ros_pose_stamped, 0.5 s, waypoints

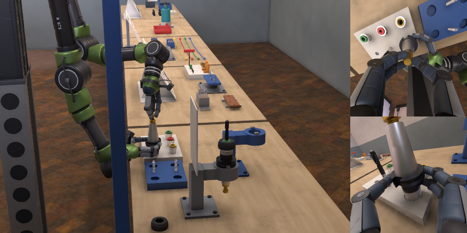R 386 -105 874, 87 49 -4, 48 -86 -14, 51, tips 0 -38 145, 12 35 146, -12 26 146. L 390 -105 994, 1 1 -100, -50 -87 -2, 7, tips 0 14 144, 12 -10 146, -12 -12 146. Base. Camera 152 -1965 1640, 16 93 -33, 98 -18 -1
right_pose: {position: {x: 0.3862, y: -0.1052, z: 0.8741}, orientation: {x: -0.707, y: -0.135, z: -0.658, w: 0.223}}
right_gripper: {position: 0.0509}
right_thumb: {thumb_x: 0.0000, thumb_y: -0.0375, thumb_z: 0.1445}
right_index: {index_x: 0.0115, index_y: 0.0347, index_z: 0.1464}
right_middle: {middle_x: -0.0115, middle_y: 0.0263, middle_z: 0.1458}
left_pose: {position: {x: 0.3902, y: -0.1046, z: 0.9937}, orientation: {x: -0.966, y: 0.258, z: -0.003, w: 0.008}}
left_gripper: {position: 0.0072}
left_thumb: {thumb_x: 0.0000, thumb_y: 0.0137, thumb_z: 0.1439}
left_index: {index_x: 0.0115, index_y: -0.0098, index_z: 0.1457}
left_middle: {middle_x: -0.0115, middle_y: -0.0115, middle_z: 0.1459}
base: {forward: 0.0000, left: 0.0000, turn_left: 0.000}

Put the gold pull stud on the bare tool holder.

right_pose: {position: {x: 0.3861, y: -0.1053, z: 0.8741}, orientation: {x: -0.707, y: -0.134, z: -0.657, w: 0.224}}
right_gripper: {position: 0.0359}
right_thumb: {thumb_x: 0.0000, thumb_y: -0.0074, thumb_z: 0.1365}
right_index: {index_x: 0.0115, index_y: 0.0061, index_z: 0.1386}
right_middle: {middle_x: -0.0115, middle_y: 0.0025, middle_z: 0.1370}
left_pose: {position: {x: 0.3894, y: -0.1053, z: 0.9941}, orientation: {x: -0.925, y: 0.381, z: 0.002, w: 0.003}}
left_gripper: {position: 0.0118}
left_thumb: {thumb_x: 0.0000, thumb_y: 0.0163, thumb_z: 0.1442}
left_index: {index_x: 0.0115, index_y: -0.0125, index_z: 0.1460}
left_middle: {middle_x: -0.0115, middle_y: -0.0141, middle_z: 0.1461}
